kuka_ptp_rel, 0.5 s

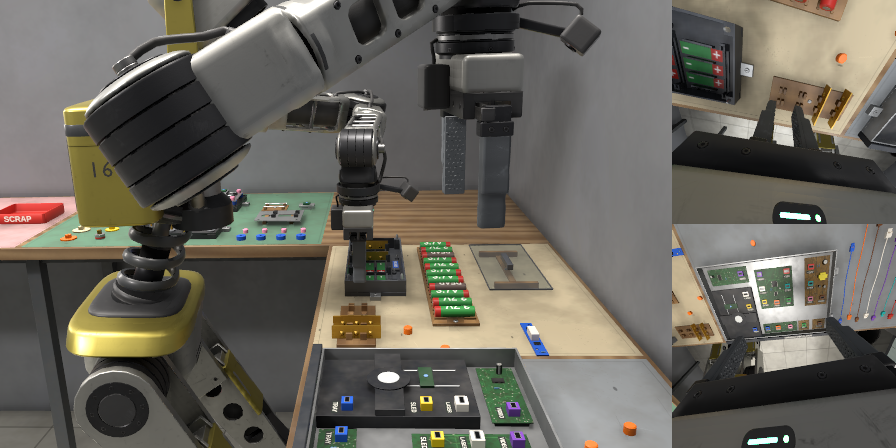R joints 141 81 -111 109 -72 115 -150, 330 -399 315, 0 0 -100, 0 -100 0, 110. L joints 81 29 -96 130 78 -88 94, 277 65 78, 0 1 -100, -13 -99 -1, 24. Torso joints 375. Base. Camera 177 -937 449, 6 96 -27, 100 -7 -3

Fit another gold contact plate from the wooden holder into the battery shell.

R: PTP_REL {A1 0.00, A2 -0.03, A3 0.01, A4 0.02, A5 0.02, A6 0.00, A7 0.05}
L: PTP_REL {A1 -2.61, A2 -12.84, A3 -0.65, A4 -7.34, A5 -1.99, A6 -0.65, A7 5.69}
